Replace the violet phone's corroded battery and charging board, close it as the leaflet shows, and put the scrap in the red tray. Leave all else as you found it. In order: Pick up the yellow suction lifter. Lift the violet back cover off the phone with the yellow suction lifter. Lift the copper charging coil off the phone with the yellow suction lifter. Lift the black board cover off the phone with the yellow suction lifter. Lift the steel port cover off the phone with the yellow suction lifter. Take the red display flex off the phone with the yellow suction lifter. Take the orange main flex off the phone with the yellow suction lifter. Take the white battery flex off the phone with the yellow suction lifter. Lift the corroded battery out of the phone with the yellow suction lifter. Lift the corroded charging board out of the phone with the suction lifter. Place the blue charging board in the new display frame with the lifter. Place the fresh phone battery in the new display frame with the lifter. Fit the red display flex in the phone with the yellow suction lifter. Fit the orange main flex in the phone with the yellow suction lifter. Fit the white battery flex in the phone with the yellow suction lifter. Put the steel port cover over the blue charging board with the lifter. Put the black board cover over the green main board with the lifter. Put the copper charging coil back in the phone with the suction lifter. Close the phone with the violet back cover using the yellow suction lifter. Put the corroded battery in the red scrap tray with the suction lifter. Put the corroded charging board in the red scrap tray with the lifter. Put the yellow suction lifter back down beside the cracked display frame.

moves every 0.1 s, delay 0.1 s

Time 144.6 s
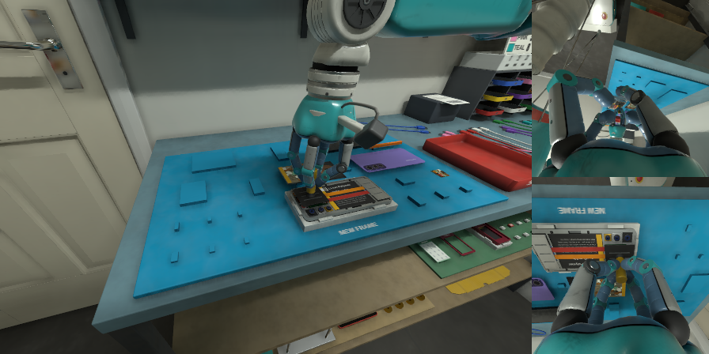C535 R518547317496600497412498548007t500490622i510500622m500511623r490500622e592488322 L441525275540591512411536526006t500500623i519500591m500481591r481500591e368478217 E473535

R500503499i468498474r531498475
R501503499i468498474r531498475
R501502499i468498474r531498475
Ri468498474r531498475
Ri468498474r531498475
Ri468498474r531498475
Ri468498474r531498475
R501503499i468498474r531498475
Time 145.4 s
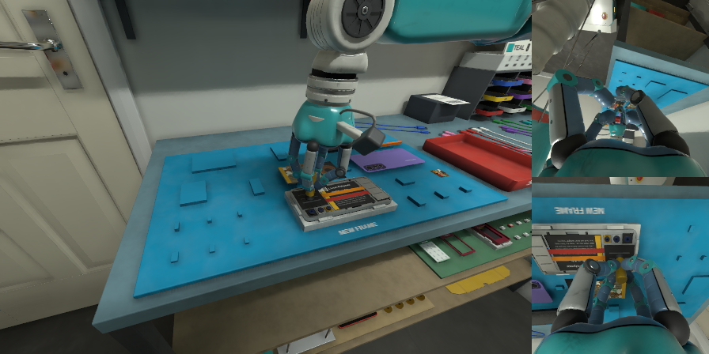C535 R518548317495600497412497548007t500490622i510500622m500511623r490500622e592489322 L441525275540591512411536526006t500500623i519500591m500481591r481500591e368478217 E473535

R500503499500500499500i468498474r531498475
R498504499502500493500i468498474r531498475
R496504498503500488500i468498474r531498475
R495504498504500485500i468498474r531498475
R494505497504499485500i469498474r531498475
R494505497504499485500i469498474m501470477r531498475
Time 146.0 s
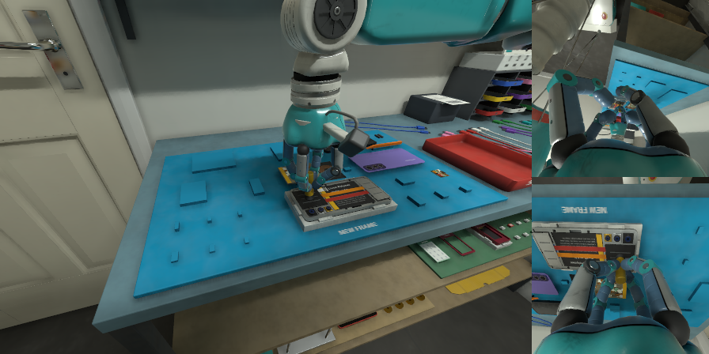C535 R517548317510599502413508548007t500490622i510500622m500511623r490500622e583490325 L441525275540591512411536526006t500500623i519500591m500481591r481500591e368478217 E473535

R495505497504500486500t500522484i469500475m500468474e466496506
R498502498503500491500e478490505
R500498499
R501500500
R501501499
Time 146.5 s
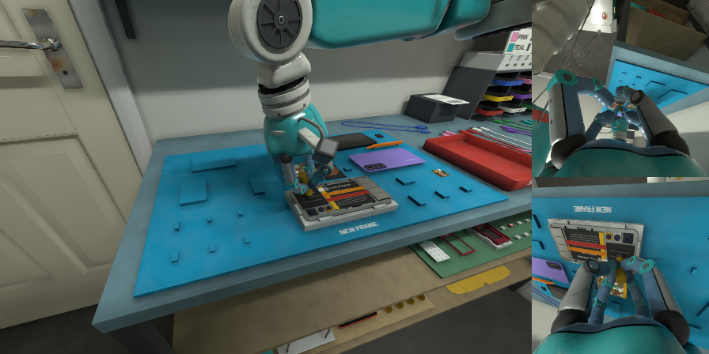C535 R515547316529595507415522549007t500490622i510500622m500511623r490500622e570487327 L441524275540591512411536526006t500500623i519500591m500481591r481500591e368478217 E473535

R501499499
R502495501
R507491509499500503500
R511488517498500505500e524486501
R515491521498500506500
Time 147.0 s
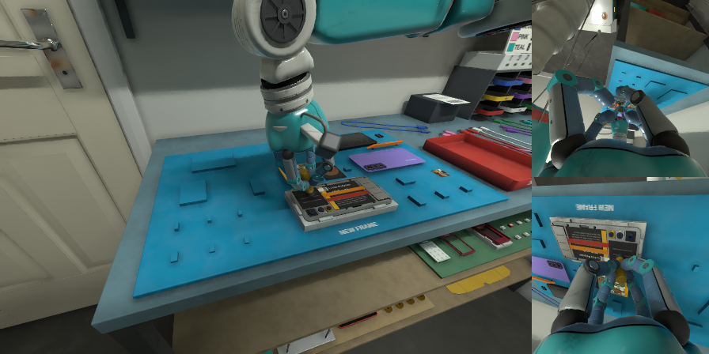C535 R516546318527596507415521549007t500490622i510500622m500511623r490500622e572486327 L441524275540591512411536526006t500500623i519500591m500481591r481500591e368478217 E473535

R516495523498500507500
R516498523498501508500
R516498523498500508500
R517498523498500507500
R516499524498500507500e525499491
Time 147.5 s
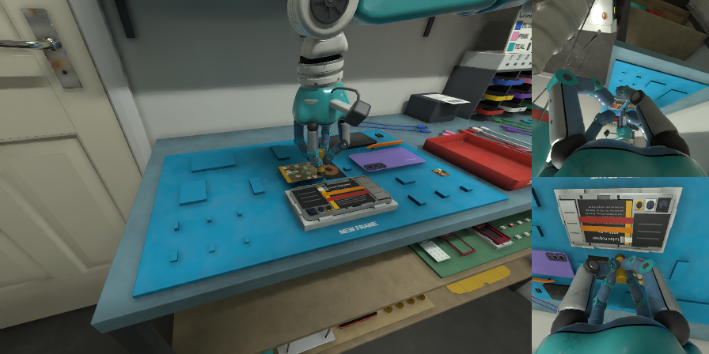C535 R524544331514599503413511548007t500490622i510500622m500511623r490500622e588480325 L441524275540591512411536526006t500500623i519500591m500481591r481500591e368478217 E473535

R516500524498500507500
R517500523498500507500
R516505522498500508500
R514510520498500508500
R509507512499500505500
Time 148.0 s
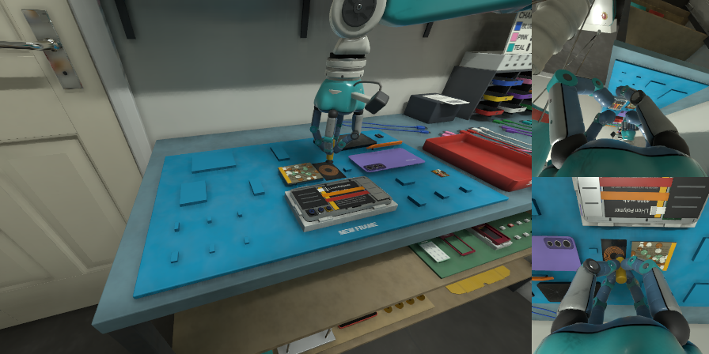C535 R533546344500600499412501548007t500490622i510500622m500511623r490500622e600480320 L441525275540591512411536526006t500500623i519500591m500481591r481500591e368478217 E473535

hold
hold
hold
R499505498501502500500
R499510497
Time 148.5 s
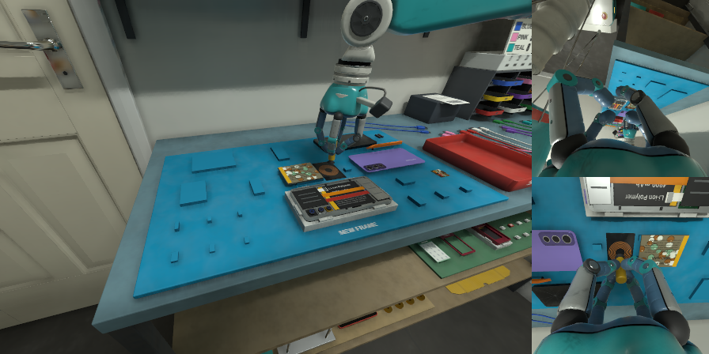C535 R535548347496600498412497548007t500490622i510500622m500511623r490500622e602480319 L441525275540591512411536526006t500500623i519500591m500481591r481500591e368478217 E473535

R500510498501501500500
R500507499
R500504499
R500503499
hold
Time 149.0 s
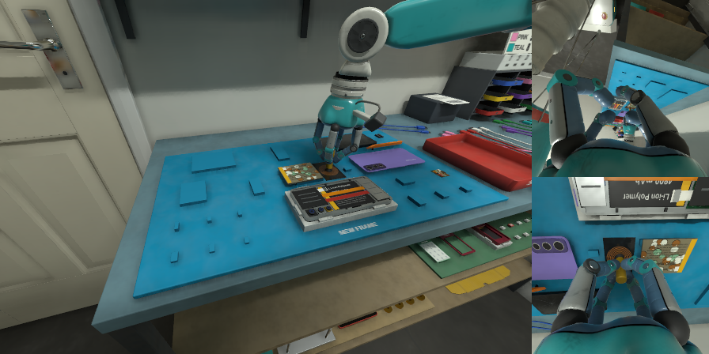C535 R535553346496600499413497550007t500490622i510500622m500511623r490500622e602483319 L441525275540591512411536526006t500500623i519500591m500481591r481500591e368478217 E473535

hold
R501500500
R501497499
R501495499
R500492500
R500489500
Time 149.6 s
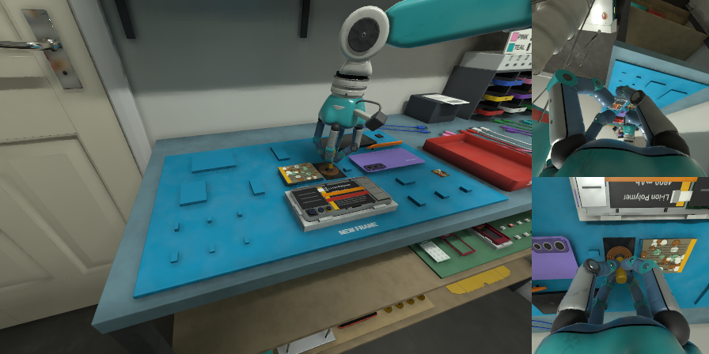C535 R535552346496600499413497550007t500490622i510500622m500511623r490500622e602483319 L441525275540591512411536526006t500500623i519500591m500481591r481500591e368478217 E473535

R500487499
R500491499
hold
hold
R501491498
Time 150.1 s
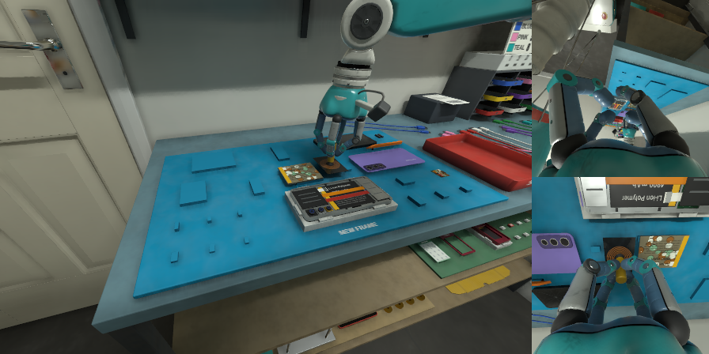C535 R535548346496600499413497550007t500490622i510500622m500511623r490500622e602481319 L441525275540591512411536526006t500500623i519500591m500481591r481500591e368478217 E473535

R501484495
R501486491
R501493486
R502497475499500500500
R503498464
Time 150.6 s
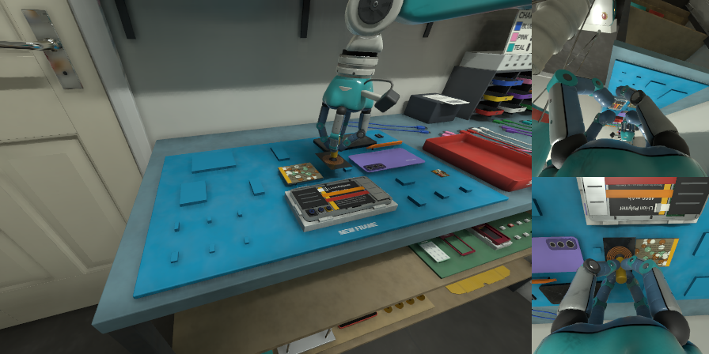C535 R535544343496600499413497549007t500490622i510500622m500511623r490500622e604479318 L441525275540591512411536526006t500500623i519500591m500481591r481500591e368478217 E473535

R503498458500499500500
R503498458
R502498467
R501498479499500500500
R501499489
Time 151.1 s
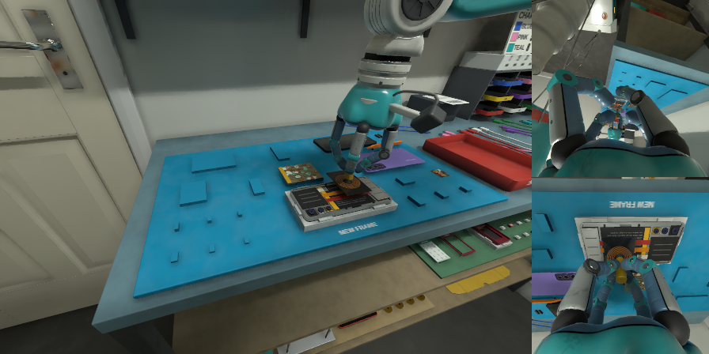C535 R536544323496600499413497549007t500490622i510500622m500511623r490500622e609478315 L441525275540591512411536526006t500500623i519500591m500481591r481500591e368478217 E473535

hold
hold
hold
R500502500
R499507499501499500500
R499507499
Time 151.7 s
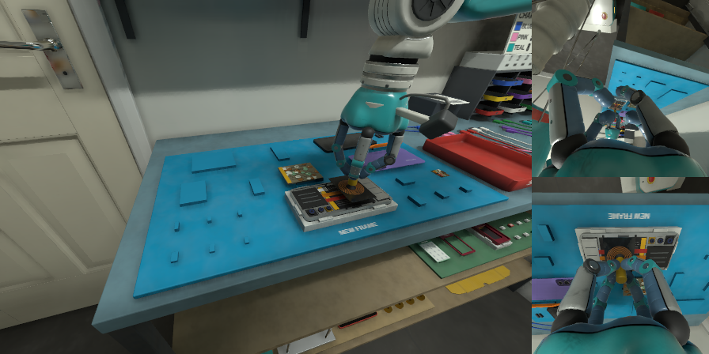C535 R536545320496600498413497549007t500490622i510500622m500511623r490500622e609479315 L441525275540591512411536526006t500500623i519500591m500481591r481500591e368478217 E473535

R500504499
R501503499
R501503499e498499501
hold
hold
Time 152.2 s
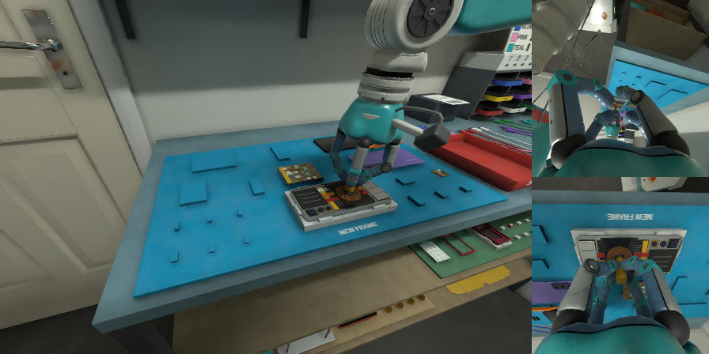C535 R536548320496600499412496548007t500490622i510500622m500511623r490500622e609480316 L441524275540591512411536526006t500500623i519500591m500481591r481500591e368478217 E473535

hold
R501503499
R500504499500500498500
R498504499501500493500
R496504498503500488500
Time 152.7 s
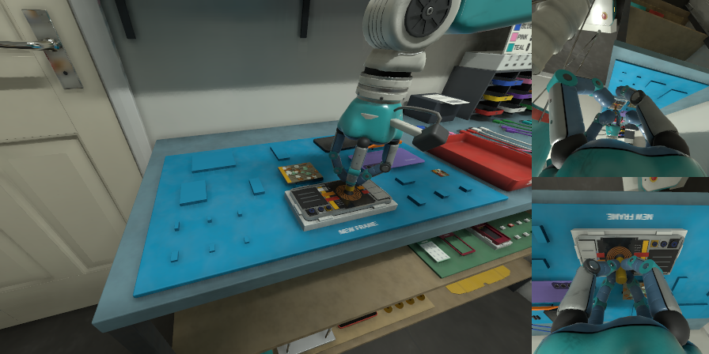C535 R536548320498600500412498548007t500490622i510500622m500511623r490500622e608480316 L441524275540591512411536526006t500500623i519500591m500481591r481500591e368478217 E473535

R495504497504500486500
R494505497504500485500
R494505497504500485500
R494505498504500486500
R497502499503500491500
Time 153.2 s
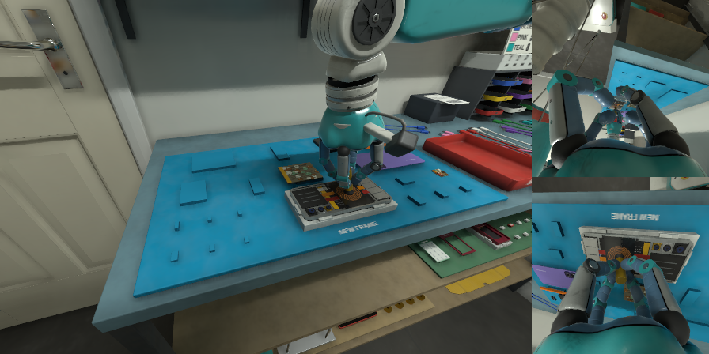C535 R533547319524597507415518549007t500490622i510500622m500510622r490500622e593484323 L441524275540591512411536526006t500500623i519500591m500481591r481500591e368478217 E473535

R500499499
hold
R501501499
R501499499
R502495500
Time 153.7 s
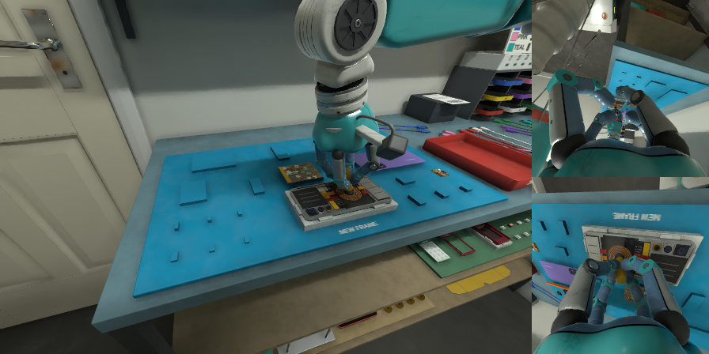C535 R533547319529595509416521549007t500490622i510500622m500511622r490500622e588485325 L441524275540591512411536526006t500500623i519500591m500481591r481500591e368478217 E473535

R507491506499500502500
R513489512499500504500
R524492522498500506500
R532496530497500508500
R536497534497500509500
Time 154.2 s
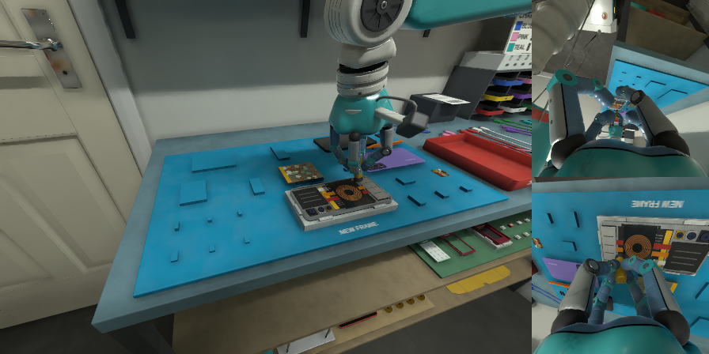C535 R541544327523597506414517549007t500490622i510500622m500511623r490500622e597480322 L441524275540591512411536526006t500500623i519500591m500481591r481500591e368478217 E473535

R537497535497500509500
R537498535497500509500
R537499535497500509500
R537499535498500509500
R535500533498500509500
